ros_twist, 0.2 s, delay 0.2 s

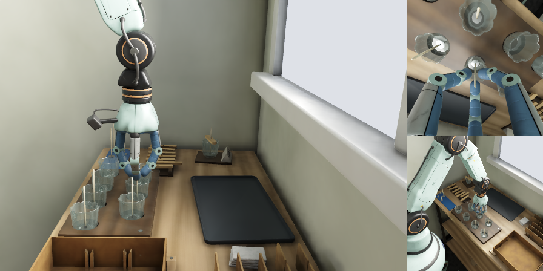R 393 2 80, 0 0 -100, 0 100 0, 14, tips 0 -15 147, 13 7 146, -13 8 146. Base. Camera 475 -847 390, 6 96 -26, 100 -5 4

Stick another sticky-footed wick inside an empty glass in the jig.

twist: {linear: {x: -0.010, y: 0.030, z: 0.138}, angular: {x: 0.00, y: 0.00, z: -0.02}}
gripper: {position: 0.015}
thumb: {thumb_x: 0.000, thumb_y: 0.000, thumb_z: 0.000}
index: {index_x: 0.000, index_y: 0.000, index_z: 0.000}
middle: {middle_x: 0.000, middle_y: 0.000, middle_z: 0.000}
cmd_vel: {linear: {x: 0.000, y: 0.000}, angular: {z: 0.00}}
